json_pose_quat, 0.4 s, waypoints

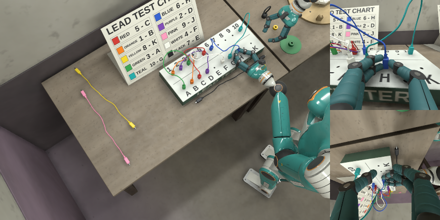R 467 -227 117, 20 47 -86, -92 39 0, 35, tips 0 -27 145, 12 26 147, -12 25 146. L 525 -99 68, 98 -19 -6, -19 -98 -8, 8, tips 0 15 145, 12 -11 146, -12 -10 147. Base. Camera 327 643 1351, 21 -24 -95, -77 -64 0
{"right": {"position": [0.467, -0.227, 0.117], "rotation": [0.223, -0.531, 0.804, 0.147], "gripper": 0.035, "thumb": [0.000, -0.027, 0.145], "index": [0.012, 0.026, 0.147], "middle": [-0.012, 0.025, 0.146]}, "left": {"position": [0.525, -0.099, 0.068], "rotation": [0.036, 0.722, -0.100, 0.684], "gripper": 0.008, "thumb": [0.000, 0.015, 0.145], "index": [0.012, -0.011, 0.146], "middle": [-0.012, -0.010, 0.147]}, "base": [0.000, 0.000, 0.000]}

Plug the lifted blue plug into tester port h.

{"right": {"position": [0.468, -0.228, 0.118], "gripper": 0.036, "middle": [-0.012, 0.026, 0.146]}, "left": {"position": [0.525, -0.099, 0.071], "rotation": [0.035, 0.725, -0.102, 0.680], "gripper": 0.000, "thumb": [0.000, 0.001, 0.139], "index": [0.012, 0.001, 0.141], "middle": [-0.012, 0.002, 0.142]}}
